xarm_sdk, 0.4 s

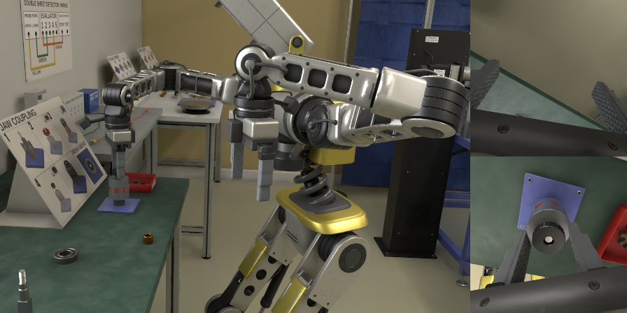R 443 -217 901, 0 0 -100, 9 -100 0, 46. L 294 348 1043, 0 0 -100, 0 100 0, 110. Base. Camera 622 1091 1322, -36 -89 -28, -93 36 5
right.set_servo_cartesian([442.5, -217.2, 900.8, -179.8, -0.1, 5.1])
right.set_gripper_position(352)
left.set_servo_cartesian([294.2, 348.1, 1043.4, -180.0, 0.0, -180.0])
left.set_gripper_position(850)
base.move(0.0, 0.0, 0.0)

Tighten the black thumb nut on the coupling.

right.set_servo_cartesian([440.1, -214.4, 918.4, -182.4, 3.1, 4.9])
base.move(-0.1, 0.0, 0.0)
